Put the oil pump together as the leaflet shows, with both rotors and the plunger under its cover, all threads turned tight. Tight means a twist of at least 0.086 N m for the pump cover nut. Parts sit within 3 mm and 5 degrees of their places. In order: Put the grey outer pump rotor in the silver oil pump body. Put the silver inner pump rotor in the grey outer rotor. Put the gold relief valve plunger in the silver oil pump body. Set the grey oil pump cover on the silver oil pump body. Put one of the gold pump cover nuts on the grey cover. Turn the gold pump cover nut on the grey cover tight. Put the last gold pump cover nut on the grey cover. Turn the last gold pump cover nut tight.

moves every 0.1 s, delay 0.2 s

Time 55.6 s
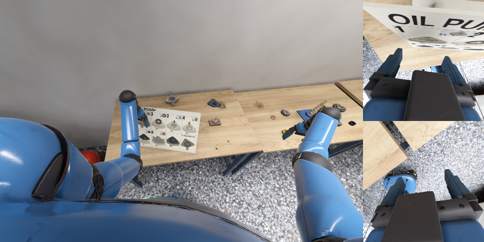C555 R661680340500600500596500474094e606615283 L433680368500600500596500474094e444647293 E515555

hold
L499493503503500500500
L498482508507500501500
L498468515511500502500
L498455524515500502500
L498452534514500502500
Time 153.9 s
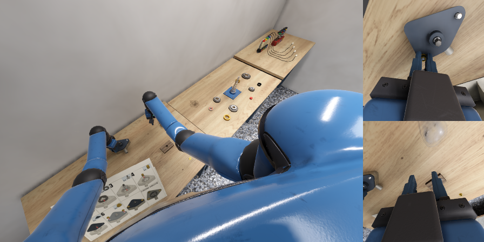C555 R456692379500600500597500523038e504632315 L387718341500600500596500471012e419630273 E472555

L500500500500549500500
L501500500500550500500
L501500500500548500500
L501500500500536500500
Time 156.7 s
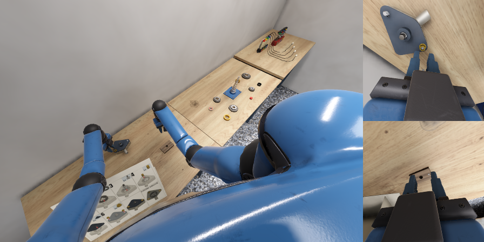C555 R474699363499600501580500560032e519647297 L381709339500600500496500400020e417633269 E472555

R544525461499476500500 L482488495499484500500
R544526461499476500500 L490495497500491500500
R545525462500475499500
R544523463500473499500
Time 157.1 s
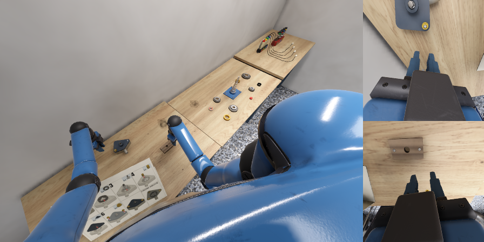C555 R494710346499600500553500585031e535654276 L373702337500600500519500402020e414632269 E472555

R540521466500473500500
R528519475500480500500 L500499500
R516516485500488499500
R508510493500494499500
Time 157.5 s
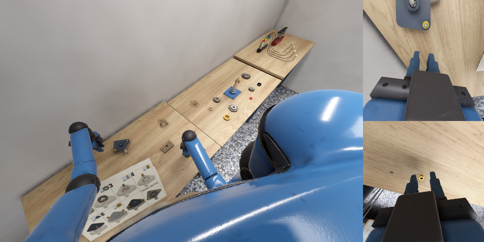C555 R510719332499600500518500598031e543655259 L373702337500600500519500402020e413632269 E472555

hold
hold
hold
hold
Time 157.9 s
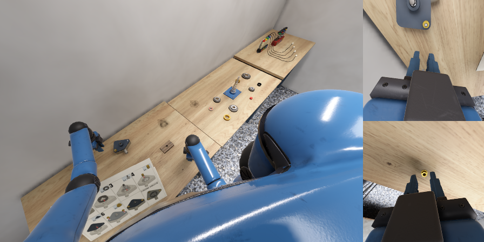C555 R513722330500600500513500599031e545654256 L373702337500600500519500402020e414632268 E472555

hold
hold
hold
hold
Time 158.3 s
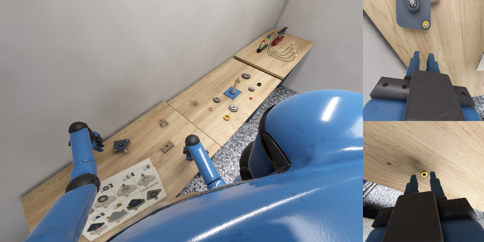C555 R513722330500600500513500599031e545654257 L373702337500600500519500402020e414632269 E472555

R501506501500501500497
R501511501500501500493
R500513500
R500512500
R500507500
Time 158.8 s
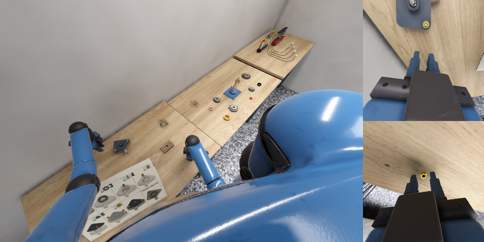C555 R513726330500600500514500599031e544655258 L373702337500600500519500402020e414632269 E472555

hold
hold
R500499500500500500477
hold
